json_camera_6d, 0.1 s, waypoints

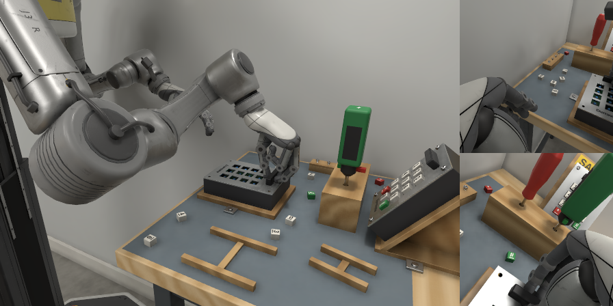R 100 45 665, -4 91 41, 89 22 -39, 11, tips 15 32 134, 25 59 135, 6 59 135, -11 47 60. L -114 -63 845, 14 96 -24, -94 5 -32, 104, tips 9 10 133, 25 -112 135, 6 -113 135, -11 -113 131. Base. Camera 1230, 1 -93 -36
{"right": {"position": [0.100, 0.045, 0.665], "rotation": [0.449, -0.352, 0.821, 0.893, 0.219, -0.394], "gripper": 0.011, "thumb": [0.015, 0.032, 0.134], "index": [0.025, 0.059, 0.135], "middle": [0.006, 0.059, 0.135], "ring": [-0.011, 0.047, 0.060]}, "left": {"position": [-0.114, -0.063, 0.845], "rotation": [0.298, -0.270, -0.915, -0.945, 0.052, -0.323], "gripper": 0.104, "thumb": [0.009, 0.010, 0.133], "index": [0.025, -0.112, 0.135], "middle": [0.006, -0.113, 0.135], "ring": [-0.011, -0.113, 0.131]}, "base": [0.000, 0.000, 0.000]}

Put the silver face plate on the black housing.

{"right": {"position": [0.099, 0.046, 0.665], "rotation": [0.449, -0.349, 0.822, 0.893, 0.213, -0.397], "gripper": 0.020, "thumb": [0.014, 0.028, 0.133], "index": [0.025, 0.068, 0.135], "middle": [0.006, 0.067, 0.135], "ring": [-0.011, 0.046, 0.063]}, "left": {"position": [-0.114, -0.063, 0.845], "rotation": [0.291, -0.274, -0.917, -0.946, 0.061, -0.318], "gripper": 0.104, "thumb": [0.009, 0.010, 0.133], "index": [0.025, -0.112, 0.135], "middle": [0.006, -0.113, 0.135], "ring": [-0.011, -0.113, 0.131]}, "base": [0.001, -0.001, 0.000]}
